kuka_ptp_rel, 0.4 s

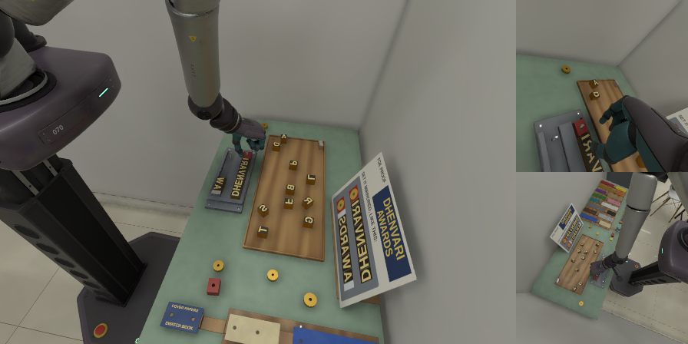R joints -13 69 22 115 8 -37 -35, 398 271 76, 0 0 -100, 75 66 0, 21, tips 15 22 124, 15 72 126, 6 43 74, -10 40 66, -22 39 59. Torso joints 867. Base. Camera 546 -294 610, -14 67 -73, 98 22 1

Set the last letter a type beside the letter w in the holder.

PTP_REL {A1 5.43, A2 9.31, A3 12.51, A4 -22.13, A5 -24.29, A6 30.20, A7 -9.47}
GRIP(20.8)
SET_little({little_x -0.2, little_y 0.0, little_z 1.2})
